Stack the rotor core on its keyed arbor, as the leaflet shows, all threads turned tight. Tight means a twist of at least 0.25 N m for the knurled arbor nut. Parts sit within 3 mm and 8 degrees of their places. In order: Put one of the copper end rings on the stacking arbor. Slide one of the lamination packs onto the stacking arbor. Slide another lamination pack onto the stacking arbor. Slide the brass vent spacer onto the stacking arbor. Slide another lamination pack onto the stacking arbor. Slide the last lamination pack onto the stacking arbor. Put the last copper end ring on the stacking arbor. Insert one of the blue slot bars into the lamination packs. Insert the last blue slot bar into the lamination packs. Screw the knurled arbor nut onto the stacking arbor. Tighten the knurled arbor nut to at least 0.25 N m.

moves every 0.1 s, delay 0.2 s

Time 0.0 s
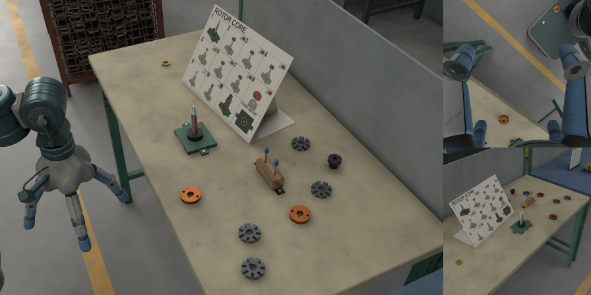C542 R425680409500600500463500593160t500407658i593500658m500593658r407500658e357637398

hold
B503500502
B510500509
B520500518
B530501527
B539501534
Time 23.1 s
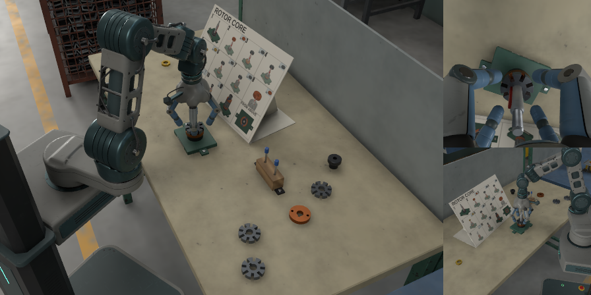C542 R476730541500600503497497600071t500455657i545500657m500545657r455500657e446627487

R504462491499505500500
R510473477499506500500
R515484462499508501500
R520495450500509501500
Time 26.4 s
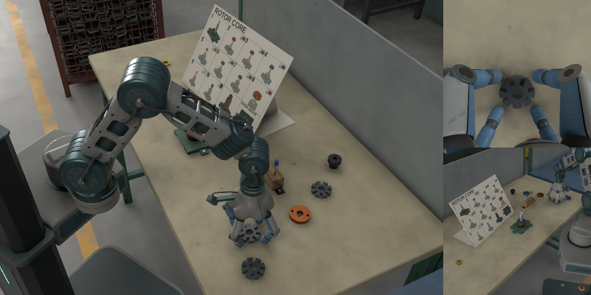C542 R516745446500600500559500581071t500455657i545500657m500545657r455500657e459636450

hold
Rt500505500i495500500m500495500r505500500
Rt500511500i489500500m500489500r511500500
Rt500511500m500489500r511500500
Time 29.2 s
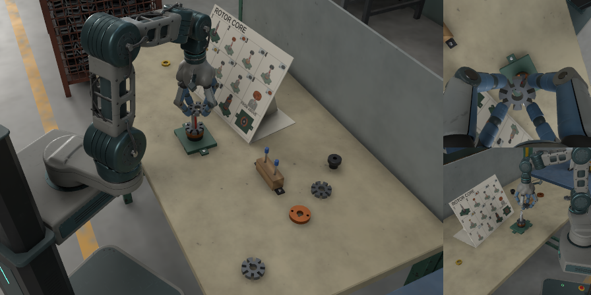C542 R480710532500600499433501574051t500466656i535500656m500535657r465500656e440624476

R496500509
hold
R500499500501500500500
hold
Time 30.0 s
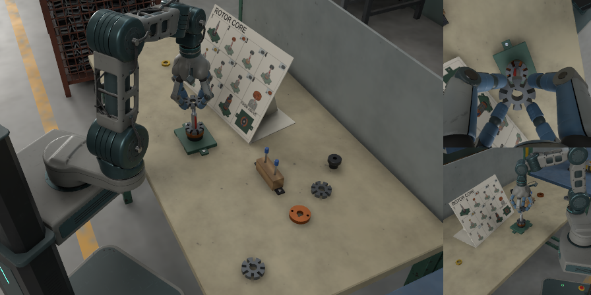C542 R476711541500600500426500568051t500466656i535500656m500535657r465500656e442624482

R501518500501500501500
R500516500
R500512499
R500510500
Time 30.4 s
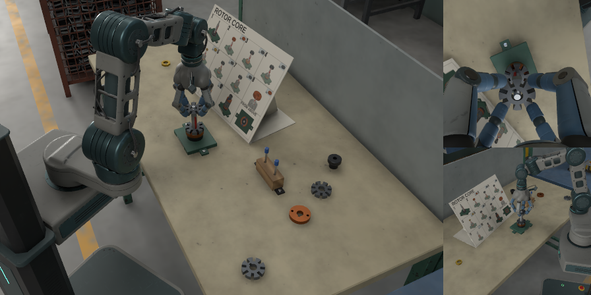C542 R477718541499600501426498568051t500465656i535500656m500535657r465500656e443626483

R500510500
R500514500
R500518500
R500519500
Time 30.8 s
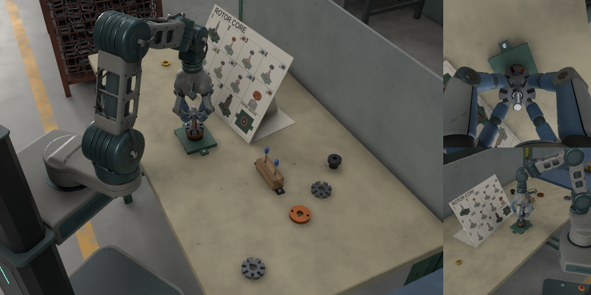C542 R477723541499600501426498568051t500465656i535500656m500535657r465500656e444626484

R500516500
R500512500
R500507500
R500503500
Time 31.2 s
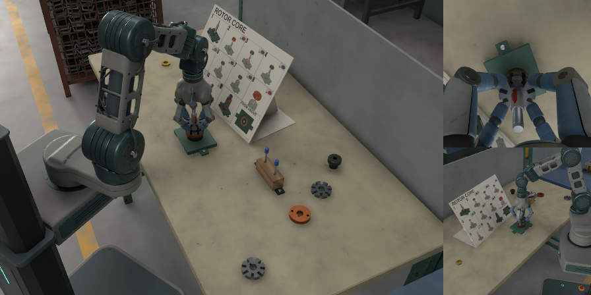C542 R477731541499600501426498568051t500465656i535500656m500535657r465500656e446628487

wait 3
R500500500t500519493i465500484m501463483r534500485
Rt500506501i490500499m501483496r509500499
Rt500479507i533500507m500518507r467500507
Rt500453505i575500492m500547504r425500492
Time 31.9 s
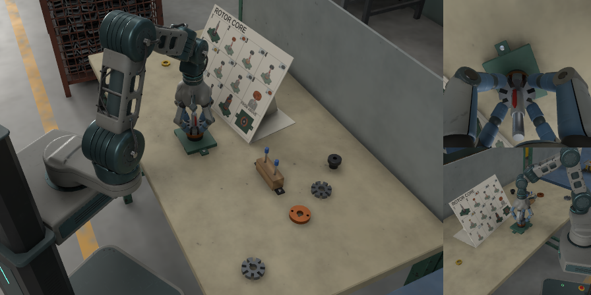C542 R477733541499600501426498568051t500465656i535500656m500535657r465500656e447628488

Rt500451500i578500485m500550501r422500485
Rt500467496i553500480m500542495
Rt500483495i523500486m500522494r477500486
Ri512500491r490500492
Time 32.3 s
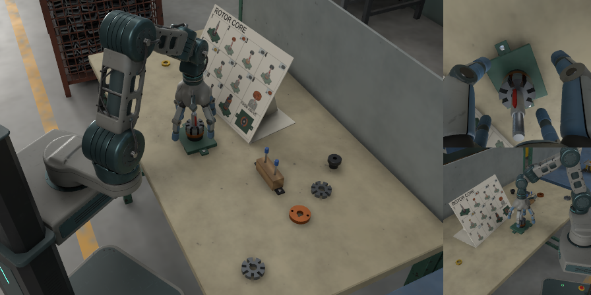C542 R477733541499600501426498568128t500424663i595500657m500571663r405500657e447628488

Ri509500492r493500494
R500495500t500511499m500490499r493500494
R500486500m500488500
R500473500t500511500m500489500
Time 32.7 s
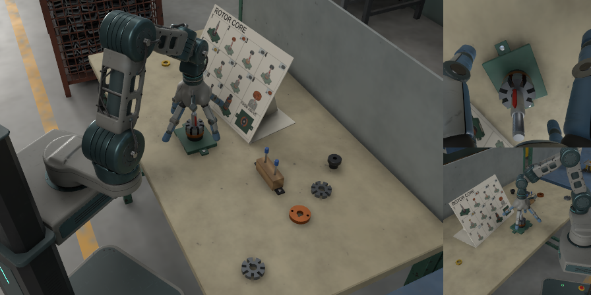C542 R477733541499600501426498568160t500408658i619500642m500592658r382500643e447628488

R500461500500499500500t500511500m500489500
R498457503t500512500m500489500
R495461509500499500500t500511500m500489500
R490472521499498500500t500511500m500489500
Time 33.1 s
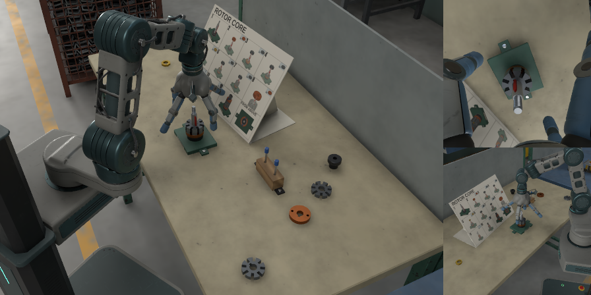C542 R477724541499600502426498568141t500420658i624500638m500580658r376500638e444626484

R483483535t500512500m500489500
R477494547499498500500t500511500m500489500
R474502554500498500500t500512500m500489500
R472507556500498500500t500512500m500489500
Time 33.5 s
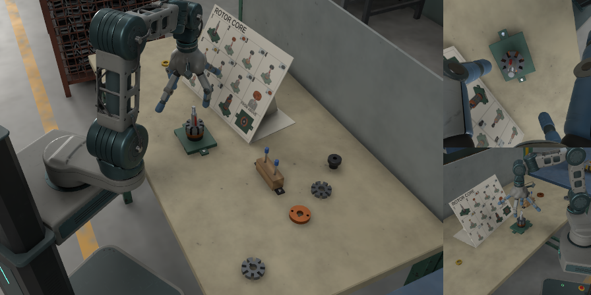C542 R472709549499600501425499566109t500437658i624500638m500566658r376500638e443625486

R472510557500498500500t500512500m500489500e502513548
R474512557500497500500t500512500m500488500e500515548
R476513557501497500500t500513500m500488500e499517551
R478513559501498500500t500513500m500487500
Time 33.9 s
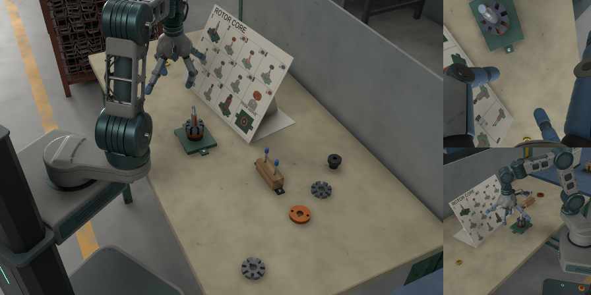C542 R461711573499600500423500564081t500452658i624500638m500553658r376500638e444628505

R479513559501498500500t500506500m500487500
R481513560501497500500m500495499
R484514560t500506498i499500501m500493498r501500501
R488514561501498499500t500503500i500500499m500495500r501500500
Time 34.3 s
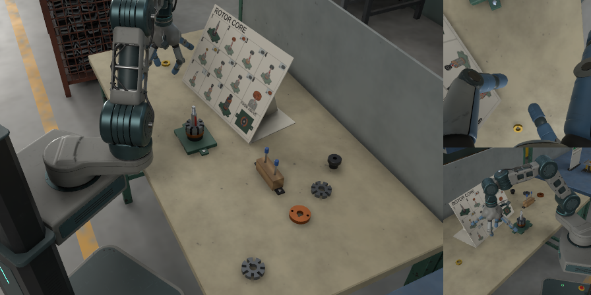C542 R451717598499600500421500561052t500467658i624500638m500538658r376500638e443636528

R490515562501498499500t500503499i499500500m500494499
R493516561501498499500t500505498i496500503m500490497r504500503
R496516560501498500500t500499500i501500499m500499500r499500499
R499516555i501500500r499500500
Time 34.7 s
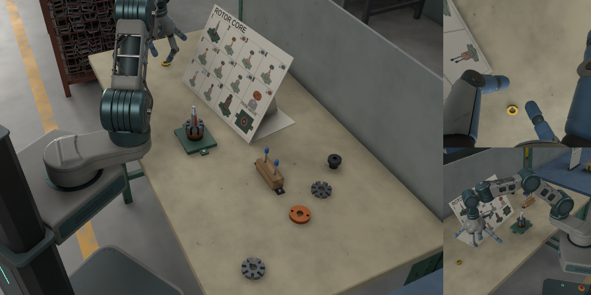C542 R445723624499600499419500558042t500470657i623500639m500531657r377500639e439648553

R502515547502499499500
R504512534502499499500i501500499m500502501r499500499
R505508523
R505504513
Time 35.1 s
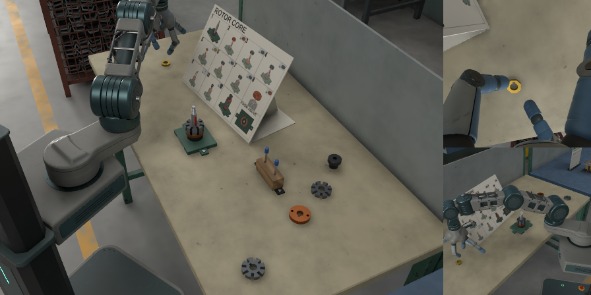C542 R444729647499600499417500556041t500470657i624500639m500529657r376500639e434664576

R503502506
hold
hold
hold
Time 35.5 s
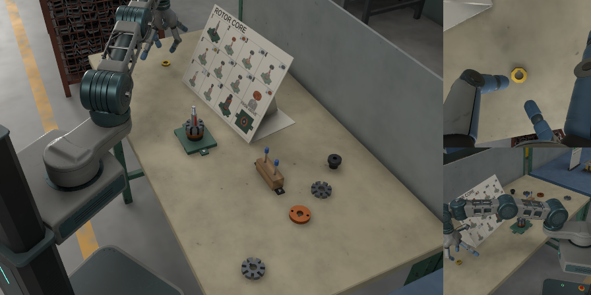C542 R445732654499600500417500556042t500470657i624500638m500530657r376500638e432670583

hold
R501499500
hold
hold
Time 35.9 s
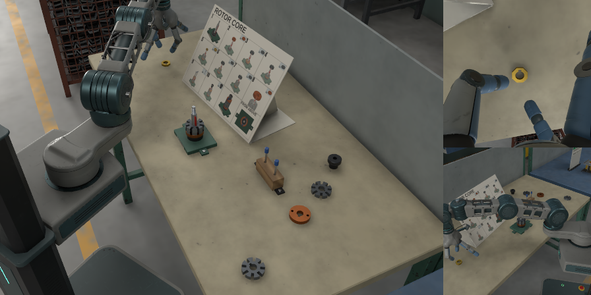C542 R445732654500600500417500556042t500470657i624500638m500530657r376500638e432670583

hold
R500505499
R500512499
R501518499
R500521498500499500500e504509498
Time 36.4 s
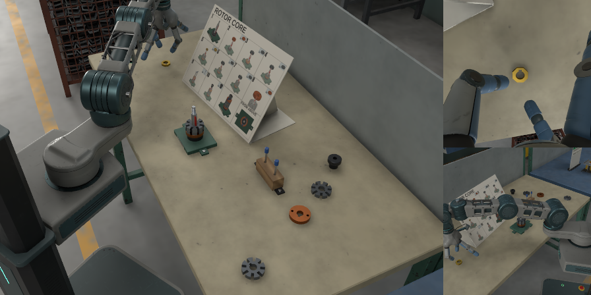C542 R445733654500600500417500556042t500470657i624500638m500530657r376500638e432670583

R500519498e504509498
R500515499e502506499
R500510500
R499508500
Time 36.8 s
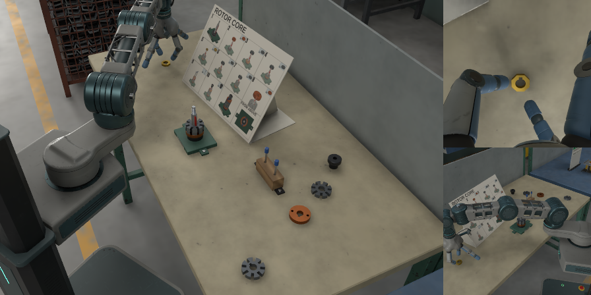C542 R445741653500600500417500555042t500470657i624500638m500530657r376500638e433674582

R500505500
hold
hold
hold
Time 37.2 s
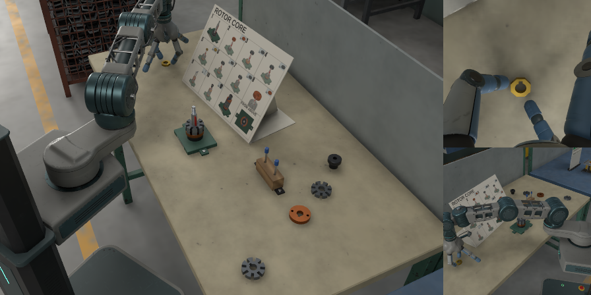C542 R445744653500600500417500555042t500470657i624500638m500530657r376500638e434675582

Rt500504500m500495500
hold
Rt500504500m500495500
Rt500504500m500495500
Rt500504500m500495500
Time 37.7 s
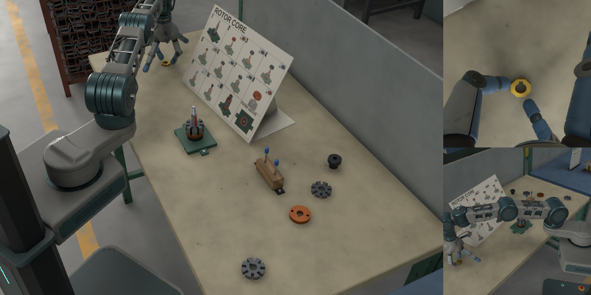C542 R445744653500600500417500555034t500473657i624500638m500526657r376500638e434675582

Rt500504500m500495500
Rt500504500m500495500
Rt500504500m500495500
Rt500504500m500495500
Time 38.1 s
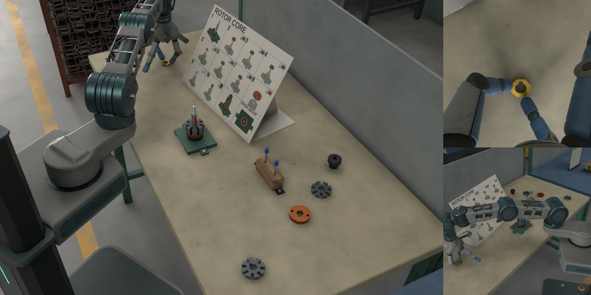C542 R445744653500600500417500555025t500477657i624500638m500521657r376500638e434675582

Rt500504500m500495500
Rt500504500m500495500
Rt500504500m500495500
Rt500502499m500496498
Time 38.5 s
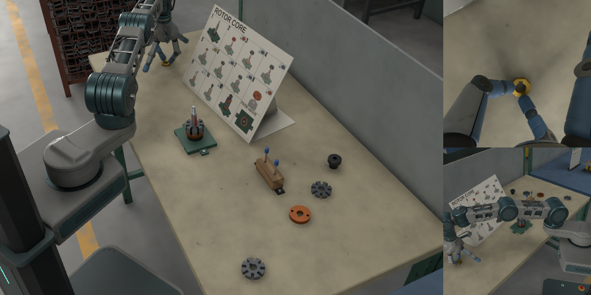C542 R445744653500600500417500555015t500482657i624500638m500516657r376500638e434675582

Rt500506496i497500502m500490494r503500502
Rt500509495i493500506m500485491r507500506
Rt500510495m500484491
Ri493500505r507500505
Ri493500505r507500505
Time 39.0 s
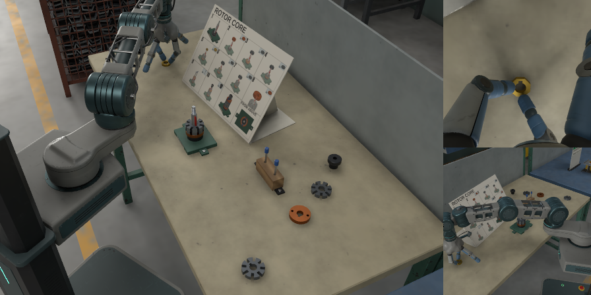C542 R445744653500600500417500555014t500482657i621500640m500515658r379500640e434675582

Ri493500505r507500505
Ri493500505r507500505
R500495499i493500505r507500505
R501486497i493500504r507500504
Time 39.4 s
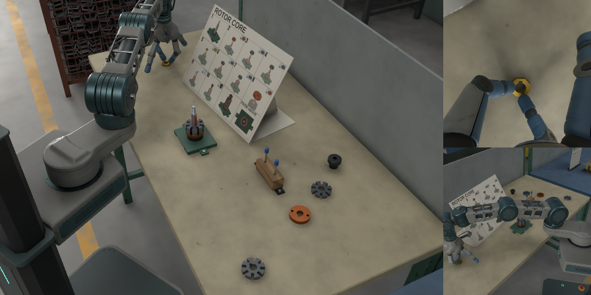C542 R445744653500600500417499555014t500482657i613500647m500515658r387500647e434675582

R502478487i493500504r507500504
R502473471500499500500i493500504r508500504
R504472455500497500500i493500504r508500504
R505475444500497500500
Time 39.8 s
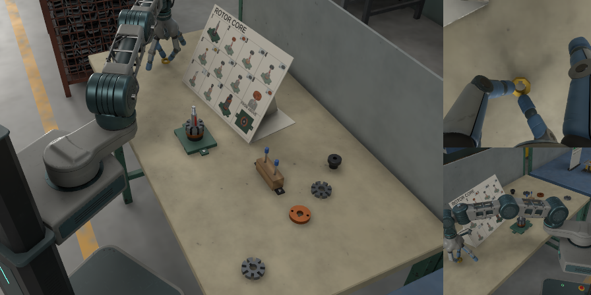C542 R445739651500600500417500555014t500482657i605500652m500515658r395500652e435670579

R505479439499497501500
R505482437499496501500
R507483436499496501500
R508483436499496501500
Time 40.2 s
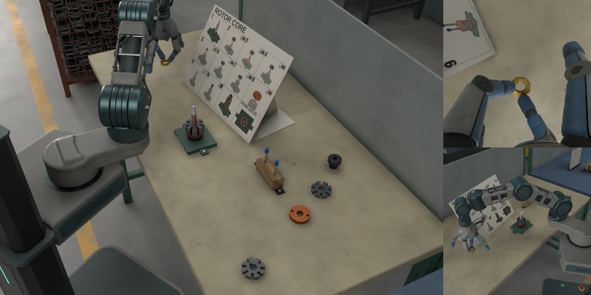C542 R447729629500600501415500552014t500482657i598500656m500515658r402500656e440653557

R511482437498495501500
R513482439498495500500e504478445
R517480440499496500500e504482445
R521478441499496501500
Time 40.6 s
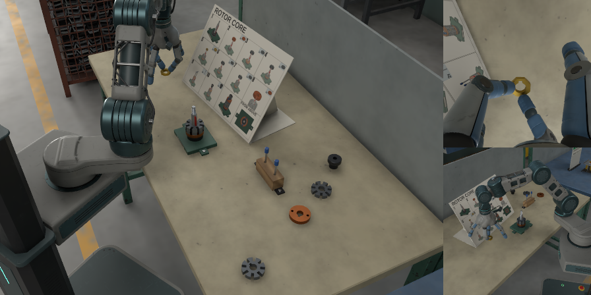C542 R451722602500600501411499546014t500482657i598500656m500515658r403500656e443639532

R524478443499496501500
R527481444499496500500
R529485444499496500500
R529490443499496500500
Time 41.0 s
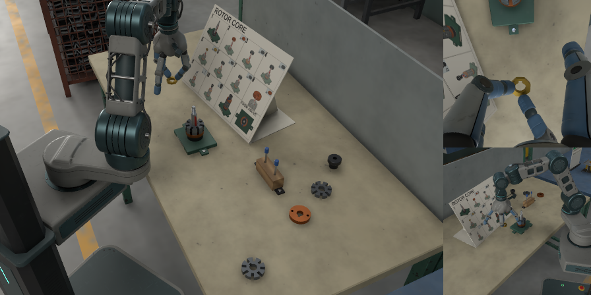C542 R459713577500600501409499541014t500482657i598500656m500515658r403500656e444631508

R527495448499497500500
R522499456499498500500
R517501467
R512502477
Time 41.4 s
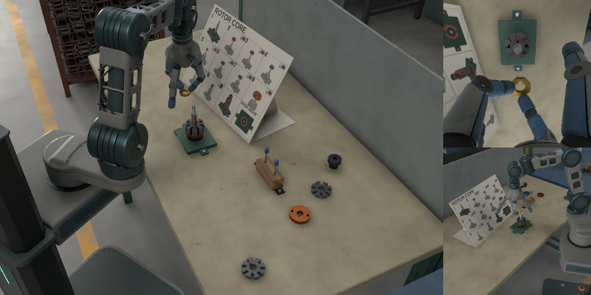C542 R471708554500600501407500536014t500482657i598500656m500515658r403500656e443626488

R507501487499499500500
hold
R501500499499500500500
R500500500
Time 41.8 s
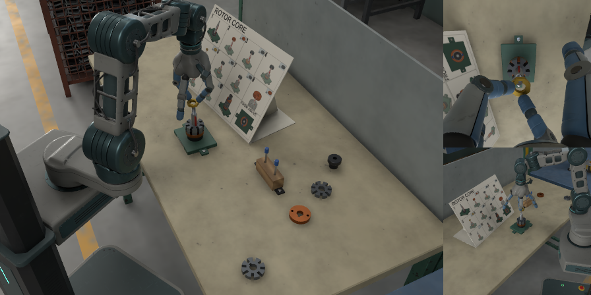C542 R477709543500600501406500534014t500482657i598500656m500515658r403500656e442625482

hold
hold
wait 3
R499506502
R499512503
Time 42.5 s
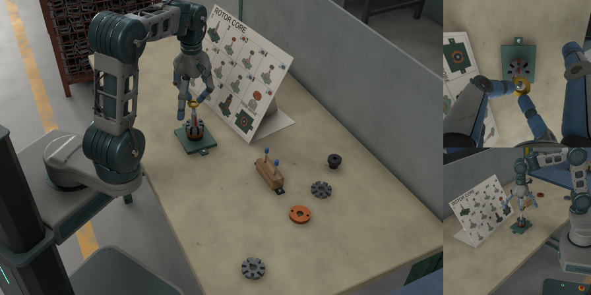C542 R477709543500600500406500534014t500482657i598500656m500515658r403500656e442625482

R500516502500501500500
R500518501
R500516500
R500513500
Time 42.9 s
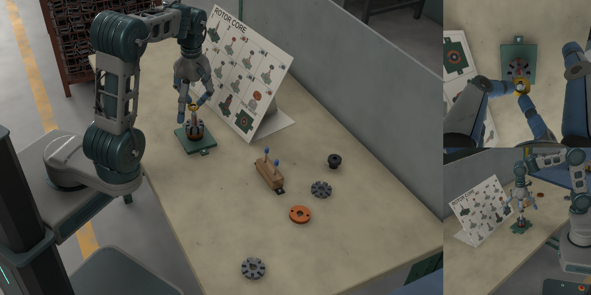C542 R477713543500600500406500535014t500482657i598500656m500515658r403500656e443626484

R500510500
R500509500
R499511500
R499513500
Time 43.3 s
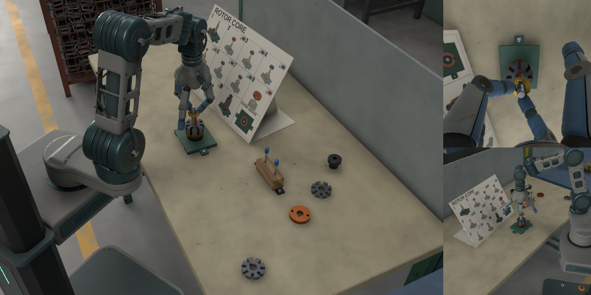C542 R477719543500600500406500535014t500482657i598500656m500515658r403500656e444626485

R500514500
R500514500
R500511500
R500507501
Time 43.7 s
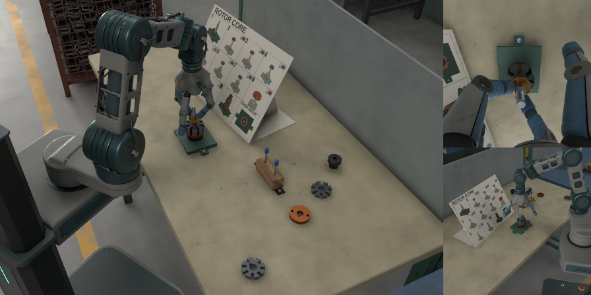C542 R477725543500600500406500535014t500482657i598500656m500515658r403500656e445627487

hold
hold
R500502500t500510495i499500500m500485492
Rt500498500m500497498
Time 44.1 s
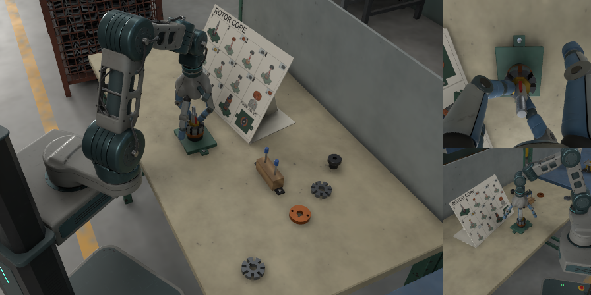C542 R477728543500600500406500535014t500482658i598500656m500515658r403500656e446628488

Rt500475507i498500501m500526507r502500501
Rt500450507i497500501m500555507r503500501
Rt500431499i497500501m500566503
Rm500548497r502500501
Rt500473493m500534492
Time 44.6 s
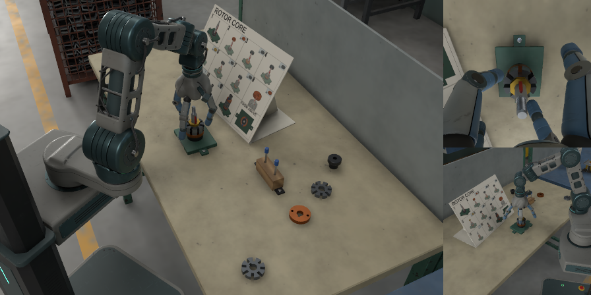C542 R477728543500600500406500535083t500446665i595500657m500548666r405500657e446628489

Rt500491497m500519494
hold
R500498500t500505499i493500500m500498498r507500500
R500490500500501500500t500512500i487500500m500490499r513500500
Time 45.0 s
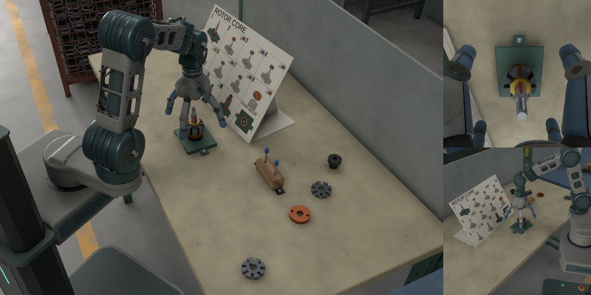C542 R477728543500600500406500535160t500407658i594500657m500591659r406500657e446628489

R500480500500503500500t500511500i488500500m500489500r512500500
R500468500500505500500t500511500i489500500m500489500r511500500
R503461499500507500500t500511500i488500500m500489500r511500500
R514465494500508500500t500511500i488500500m500489500r511500500
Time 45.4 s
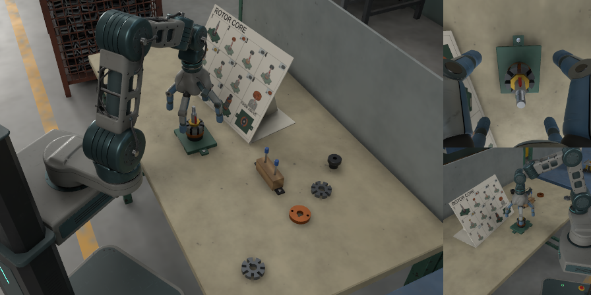C542 R477722543500600500407500538144t500419658i581500658m500582658r418500658e445627487

R528474488500509500500t500511500i489500500m500489500r511500500
R543485480499511501500t500511500i489500500m500489500r511500500e512506497
R553494475499513501500t500511500i489500500m500489500r511500500e519509500
R558502473500515500500t500511500i488500500m500489500r511500500e524510502
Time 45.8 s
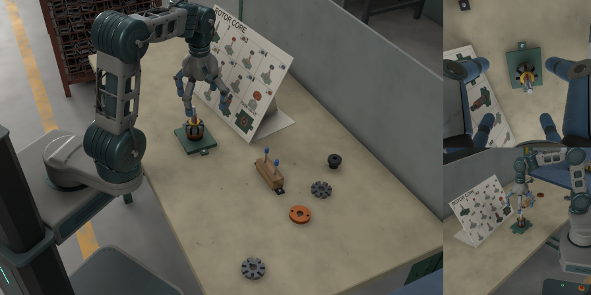C542 R483710541500600501412500547121t500431658i570500658m500571658r429500658e444625482

R559506474500516499500t500511500i488500500m500489500r511500500
R559509473500517499500t500512500i488500500m500489500r512500500
R559509472500517499500t500505500i489500500m500488500r512500500
R558510472500517499500t500506500i495500500m500495500r505500500
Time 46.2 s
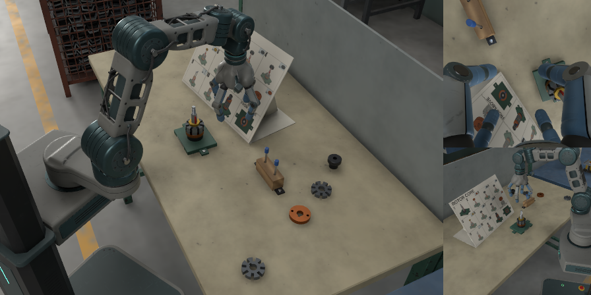C542 R510709528499600500426499567090t500447658i554500658m500556658r444500658e454630483

R558511471500517499500i496500500m500494500r506500500
R557512469500517499500t500505499i494500499m500494499r506500499
R555513467500516499500t500511497i484500496m500484496r516500496e538525498
R552515464499516499500t500500499i499500500m500499500r501500500e536529496
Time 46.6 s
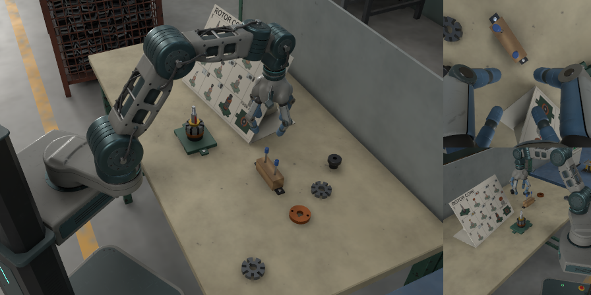C542 R535714516499600500445499584074t500454658i547500658m500548658r453500658e469636485

R549516461499515499500t500497501e535532494
R545519458500514499500
R539523457500512498500
R530526463500510498500m500501500
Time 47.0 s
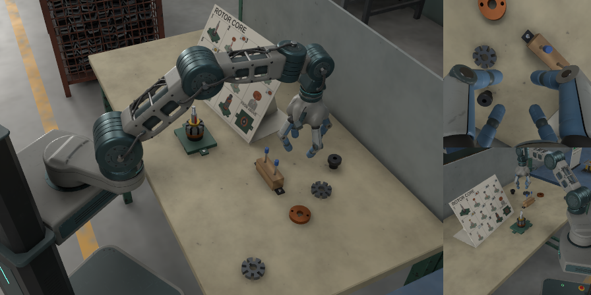C542 R556720500499600500466499594069t500456657i543500657m500543657r457500657e485649483

R521526473500507499500
R513523486500504499500
R507518495
R502509499
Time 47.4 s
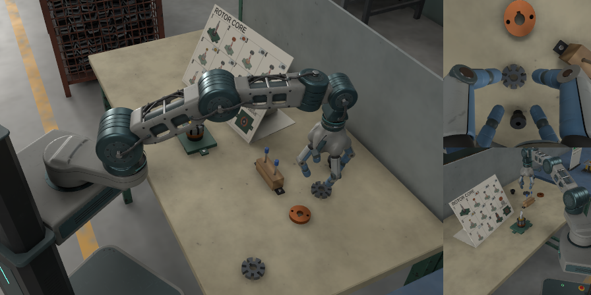C542 R568730485499600501479499598071t500455658i544500658m500545658r455500658e496661478

hold
hold
hold
R499509501
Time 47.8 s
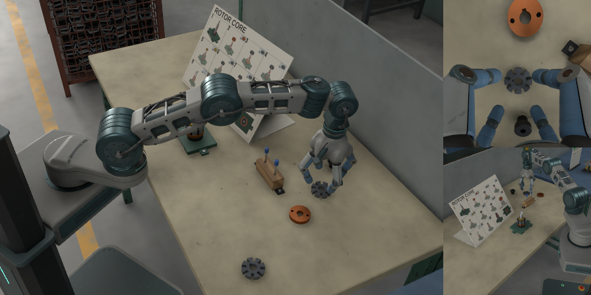C542 R569734484500600501479499598071t500455658i544500658m500545658r455500658e497664478

R499518501
R499523501
R499523501
R499519500
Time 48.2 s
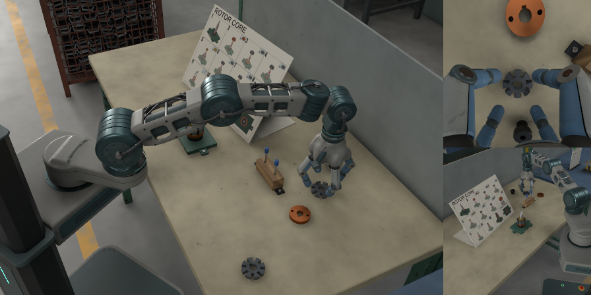C542 R569739485500600501479499598071t500455658i544500658m500545658r455500658e497664478

R500513500
R500507500
hold
hold
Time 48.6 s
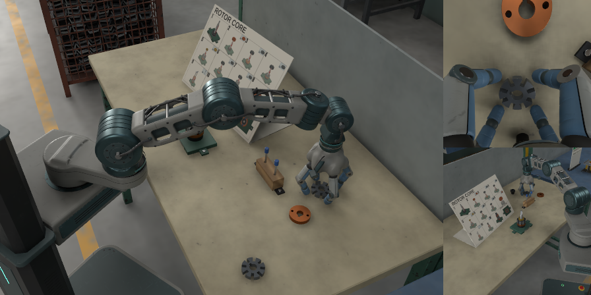C542 R569746485500600500479500598071t500455658i544500658m500545658r455500658e498667478

R500502500500501500500t500506500i494500500m500494500r506500500
Rt500504500i498500500m500497500r502500500
Rt500514496i479500494m500479494r521500494
Rt500525490i462500483m500462483r538500483
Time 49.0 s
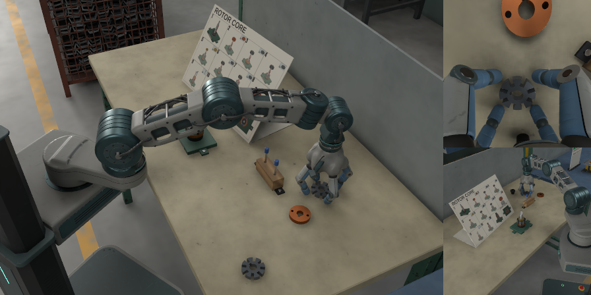C542 R568746485500600500480500598070t500456658i544500658m500544658r456500658e498667478

R500500500t500532485i453500474m500454474r547500474
R499491501t500528487i457500475
R497480502r543500475
R489467507e488479499
